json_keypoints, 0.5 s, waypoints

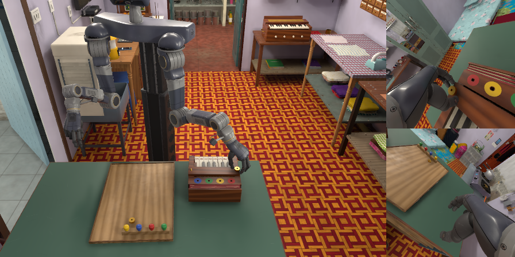R 439 -118 998, 0 0 -100, 86 50 0, 64, tips 15 7 125, 24 86 125, 6 86 125, -10 40 66, -22 39 59. L 272 621 936, 1 -1 -100, -17 -99 0, 31, tips 15 -24 124, 24 -70 126, 6 -70 125, -10 -41 63, -22 -40 56. Base. Camera 1336 858 1890, -76 -32 -56, -39 92 0
{"right": {"points": [439.3, -118.0, 1117.9, 403.1, -139.1, 997.9, 475.5, -96.9, 997.9], "thumb": [15.2, 7.3, 124.5], "index": [23.7, 86.1, 125.5], "middle": [6.5, 86.2, 125.4], "ring": [-10.0, 40.0, 65.6], "little": [-21.7, 39.4, 59.3]}, "left": {"points": [271.8, 622.0, 1056.3, 268.1, 596.1, 936.4, 276.8, 646.6, 936.2], "thumb": [15.3, -23.7, 124.2], "index": [23.9, -70.4, 125.9], "middle": [5.9, -69.6, 124.9], "ring": [-10.3, -40.6, 62.8], "little": [-22.1, -39.9, 56.1]}, "base": [0.0, 0.0, 0.000]}

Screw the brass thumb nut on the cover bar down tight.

{"right": {"points": [439.6, -118.0, 1117.7, 403.3, -139.1, 997.7, 475.9, -96.8, 997.7], "thumb": [15.2, 7.6, 124.5], "index": [23.7, 86.0, 125.5], "middle": [6.4, 86.3, 125.4], "ring": [-10.1, 40.0, 65.4], "little": [-21.4, 39.5, 59.3]}, "left": {"points": [273.7, 620.9, 1053.5, 270.2, 597.7, 933.6, 277.9, 642.5, 933.3], "thumb": [14.9, -27.2, 124.3], "index": [24.0, -69.0, 125.4], "middle": [5.9, -66.1, 124.9], "ring": [-10.3, -40.2, 65.9], "little": [-21.0, -39.3, 59.3]}, "base": [0.0, -0.1, 0.000]}
